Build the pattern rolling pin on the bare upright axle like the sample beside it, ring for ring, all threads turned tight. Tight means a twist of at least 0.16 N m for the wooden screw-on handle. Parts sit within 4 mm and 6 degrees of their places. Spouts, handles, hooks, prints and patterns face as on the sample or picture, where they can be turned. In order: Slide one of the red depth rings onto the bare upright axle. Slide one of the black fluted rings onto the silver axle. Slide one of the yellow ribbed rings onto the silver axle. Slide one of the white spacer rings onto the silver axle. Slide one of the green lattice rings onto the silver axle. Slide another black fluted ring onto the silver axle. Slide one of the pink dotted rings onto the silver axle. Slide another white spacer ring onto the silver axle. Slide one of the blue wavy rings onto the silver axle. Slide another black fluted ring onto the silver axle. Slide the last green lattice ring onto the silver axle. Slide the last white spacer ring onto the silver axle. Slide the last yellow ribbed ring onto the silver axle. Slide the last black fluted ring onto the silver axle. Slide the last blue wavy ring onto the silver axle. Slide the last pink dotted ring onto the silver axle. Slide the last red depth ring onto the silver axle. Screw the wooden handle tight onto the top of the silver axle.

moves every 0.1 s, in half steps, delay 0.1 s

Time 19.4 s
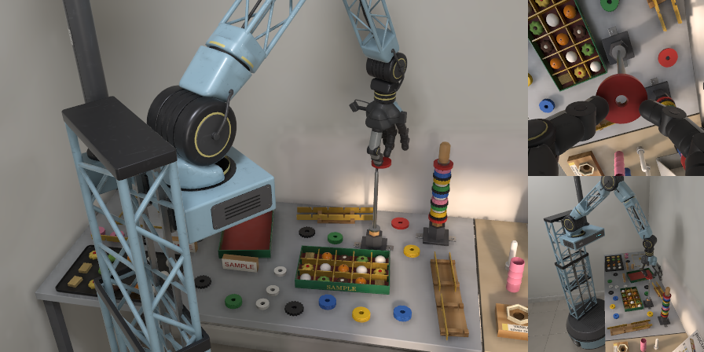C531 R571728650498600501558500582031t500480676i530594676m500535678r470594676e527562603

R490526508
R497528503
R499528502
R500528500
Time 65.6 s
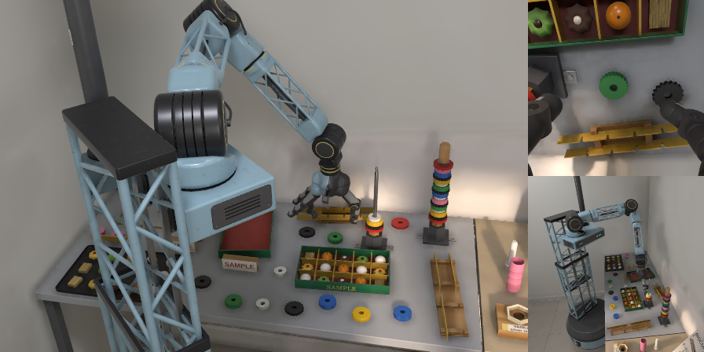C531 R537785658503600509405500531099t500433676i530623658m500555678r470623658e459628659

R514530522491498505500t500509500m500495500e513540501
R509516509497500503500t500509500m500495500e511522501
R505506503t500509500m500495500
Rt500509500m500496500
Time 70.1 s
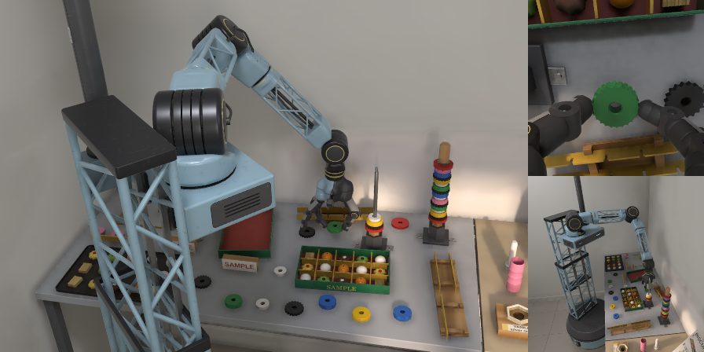C531 R539796665500600500405500530044t500465676i530595676m500532678r470595676e463641659

hold
R500498500
R502488501500502500500
R502472501500504500500
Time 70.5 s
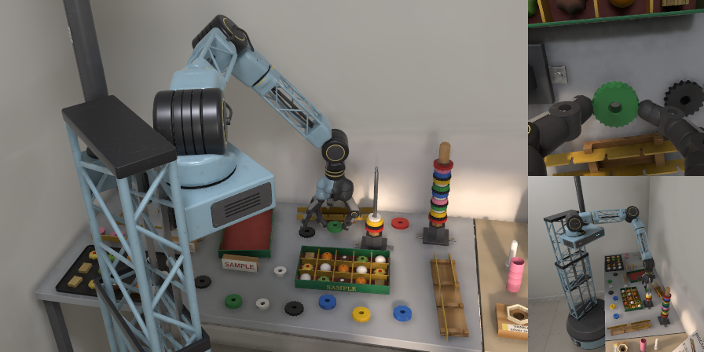C531 R540796665500600500405500531044t500465676i530595676m500532678r470595676e463641659

R503448503500506500500
R503428508500508500500
R505408509500512500500
R508398510500516500500
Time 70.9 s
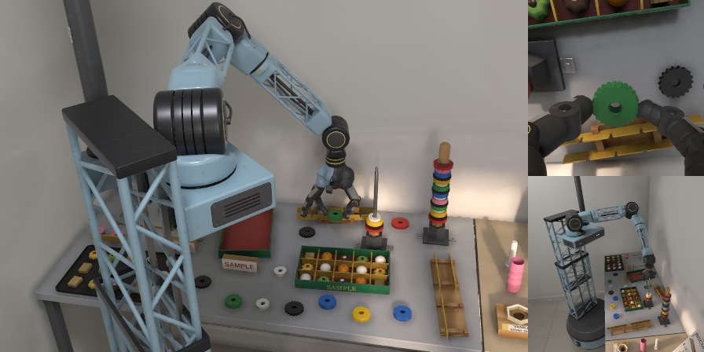C531 R540783666500600500407500536044t500465676i530595676m500532678r470595676e461633659

R513394510500518500500e479432493
R515394507497518501500e480436491
R518396504497518501500e487440490
R524398500500520500500e490442489
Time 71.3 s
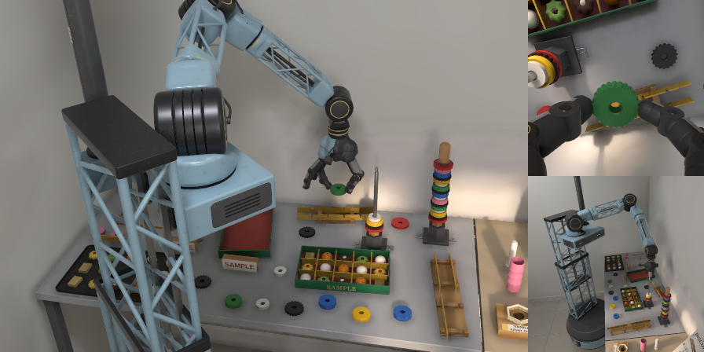C531 R543760668500600500412500548044t500465676i530595676m500532678r470595676e457617657

R532400497500520500500
R540402490499518502500
R554412483499516502500
R565424477500514500500
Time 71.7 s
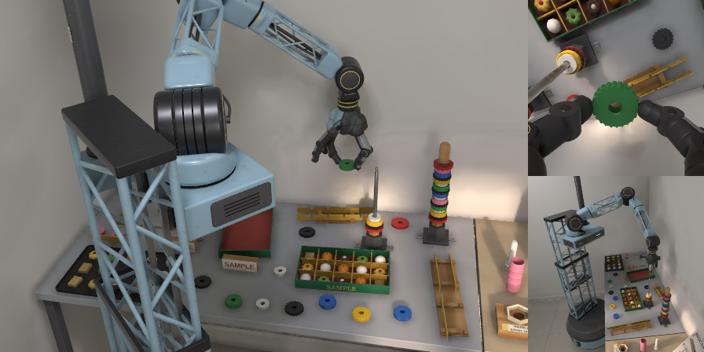C531 R551738667500600501420500560044t500465676i530595676m500532678r470595676e456604654

R570446473498512499500
R568468472498510499500
R552486478500506500500
R533496486
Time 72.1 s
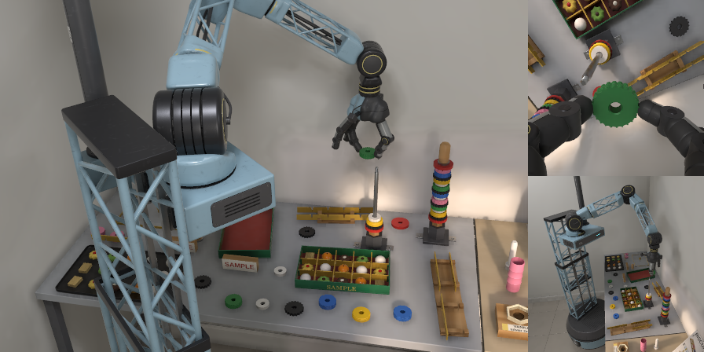C531 R565728661501600500425500567044t500465676i530595676m500532678r470595676e465599653

R514500493
hold
hold
hold
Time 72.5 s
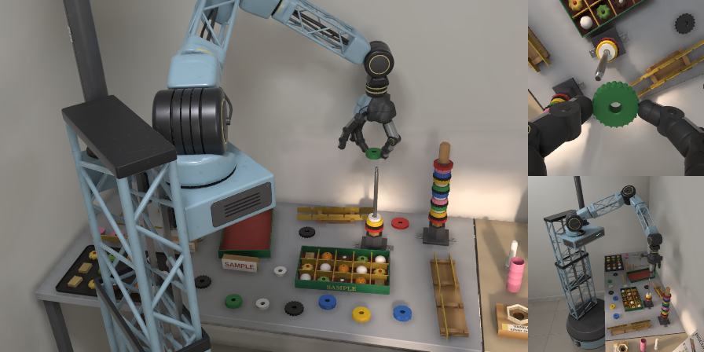C531 R568728660500600500426500567044t500465676i530595676m500532678r470595676e469599652

R501504487
R504510478
R505516469500502500500
R506522468
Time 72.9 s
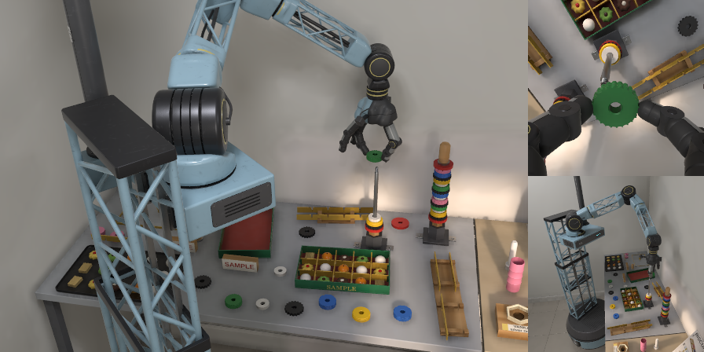C531 R568730657500600500426500567044t500465676i530595676m500532678r470595676e470599652

R504526478
R502526492
R499526497
R500528500e502522505
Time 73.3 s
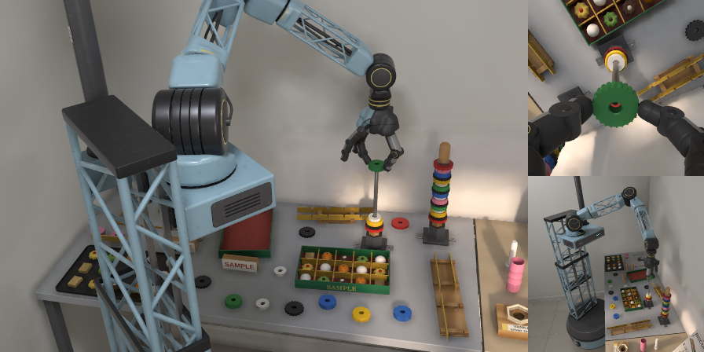C531 R569735653500600500426500567044t500465676i530595676m500532678r470595676e472601653

R500532500e504524506
R500536500503500497500e505518504
R498536499514500489500
R497536497523500480500
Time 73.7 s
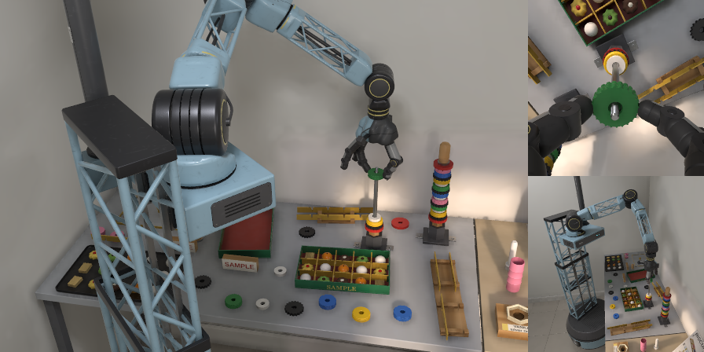C531 R569743654502600502426500567044t500465676i530595676m500532678r470595676e473606654

R496532494526500477500e509470491
R496530494523500480500e510480493
R496528494520500481500
R495530497520500481500
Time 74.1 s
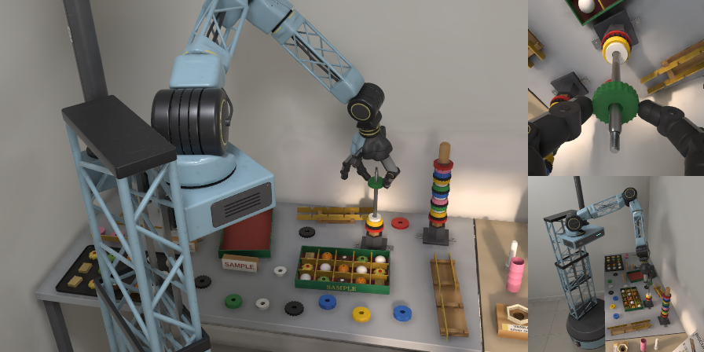C531 R569750653517597519426500568044t500465676i530595676m500532677r470595676e475602653

R495530497522500481500
R497534497522498481500e474562519
R499542497519498482500e474574519
R499554497513500486500
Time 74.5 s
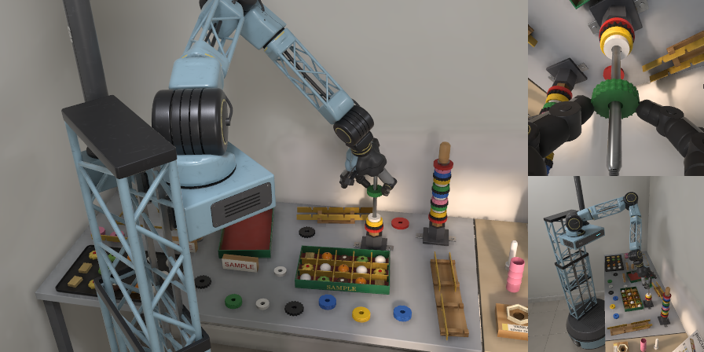C531 R568757653530590533426500567043t500465675i530595676m500531677r470595676e471611655

R499566497
R500570500
R500568500
R500552500
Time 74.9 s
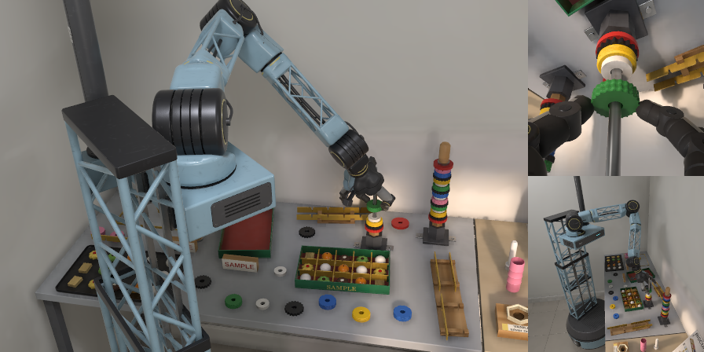C531 R568771652534587536426501567043t500465675i530595676m500531677r470595676e469627658

R498534499
R498518499
R500506500
hold
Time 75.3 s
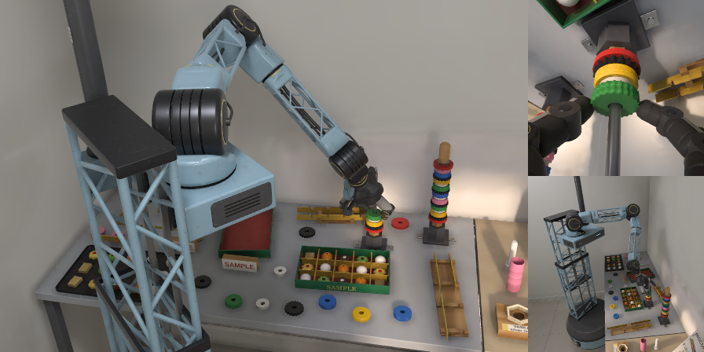C531 R568778652534587537426501567042t500465675i530595676m500531677r470595676e470635658

hold
Rt500505499m500493499
Rt500501500m500498500
Rt500499500m500501500
hold
Rt500499500m500501500
Rt500499500
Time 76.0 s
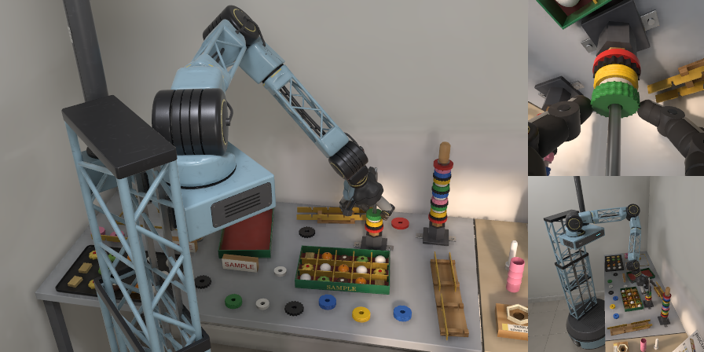C531 R568778652534587537426501567045t500464676i530595676m500533677r470595676e470635658

Rt500498500m500501500
R500498500t500494500i500505497m500506500r500505497
R499494502t500492500i500517491m500507500r500517491e494502504
R500488500t500495500i500520489r500520488
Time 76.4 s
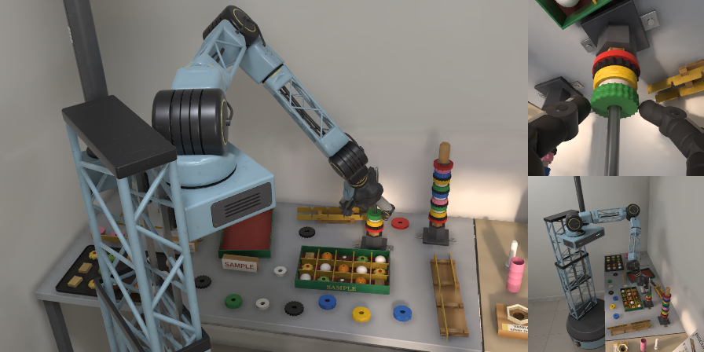C531 R568778652534587537426500567052t500461676i530597675m500536677r470597675e470635658

R498486499t500498500i500517489r500516490
R491488491i500514490r500514490
R481490478i500511492r500510492
R463490461499500502500r500508494
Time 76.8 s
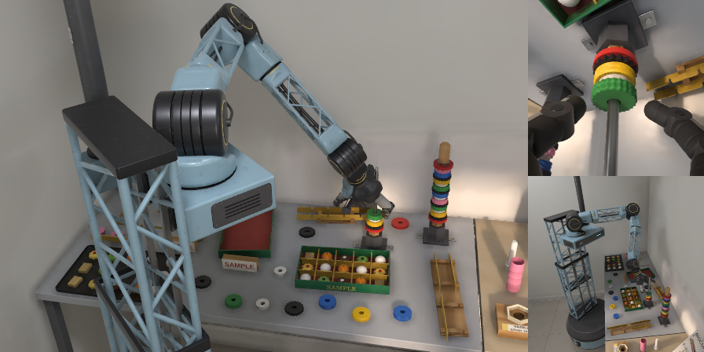C531 R567775651534587536426501567059t500457676i530619661m500540677r470619662e469633658

R446492445497502503500t500502500i500503497m500499500r500504496
R434496432492504507500t500505500m500496500e469492501
R428500427491506511500
R427506425488508512500t500505500m500496500
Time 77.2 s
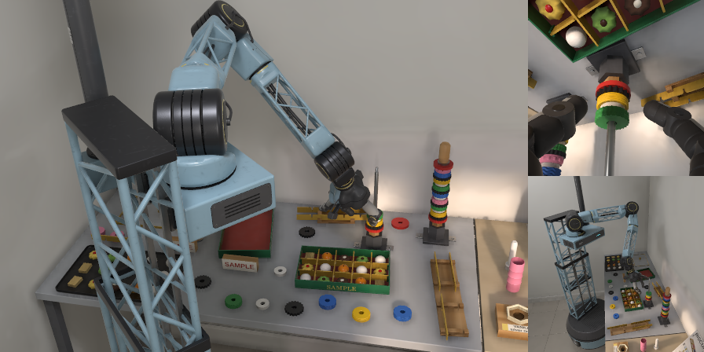C531 R554774638531589533427500569055t500459676i530621660m500538677r470624657e463631659

R426510422485510513500t500502500i500504497m500497500r500500501
R425514424484510517500t500505499i500501499m500493499r500496503e496482498
R424516426485510519500t500500501i500504496m500501500r500501500e503486499
R426520426485510519500t500503500i500502498m500497500r500499501
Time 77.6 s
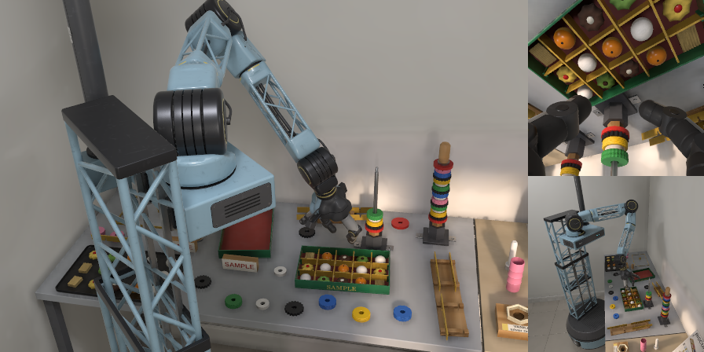C531 R538776621524595521432500574046t500463675i530622660m500533677r470622659e460628659

R427522425485510519500t500499500m500502501r500503498
R427522425485512517500i500501499
R426526426485510517500t500499500e518510499
R426530426485510517500e513526500
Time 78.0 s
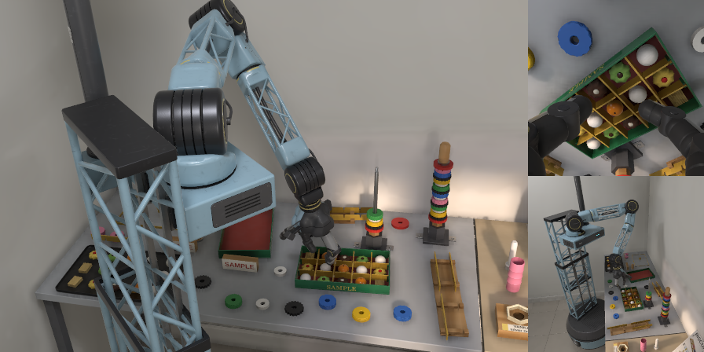C531 R521781605513599510439500579047t500463676i530624657m500534678r470625657e462627659

R431534429488508517500
R437536436492506514500
R447536447493506510500
R464530464495504506500
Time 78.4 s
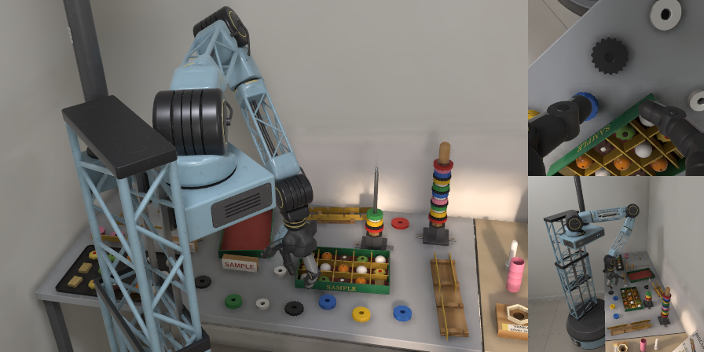C531 R507788590503600502443500582048t500463676i530624657m500534678r470625657e464635659

R479520479497502505500e503528499
R492510490
hold
hold
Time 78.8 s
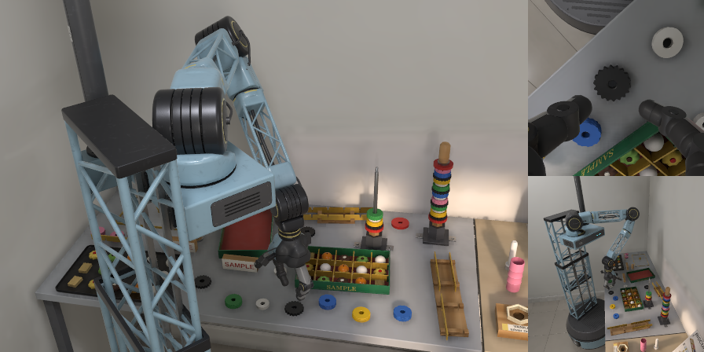C531 R503792586500600500444500583048t500463676i530624657m500534678r470625657e464641659

hold
R500508500t500504500m500496500
R500518500t500502500m500497500r500499501
R503534497502500501500t500505499i500496503m500493498r500497502
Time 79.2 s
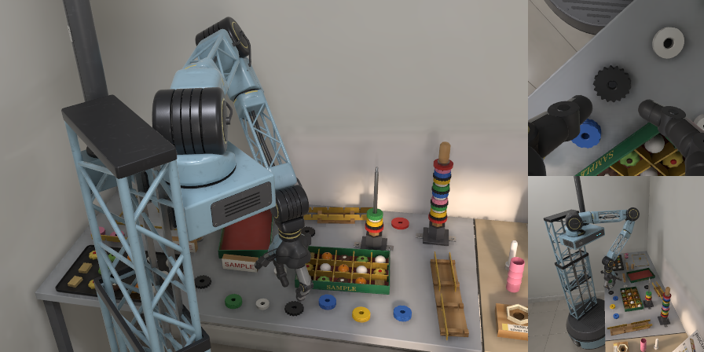C531 R503793586500600500444500583045t500464676i530624657m500533678r470625657e464642659

R503548497t500502500i500501500m500499500r500499500
R503548497502500501500m500498500
R501540498t500504499i500498502m500495499r500498502
R500528500t500502500i500501500m500498500r500502499e500530496
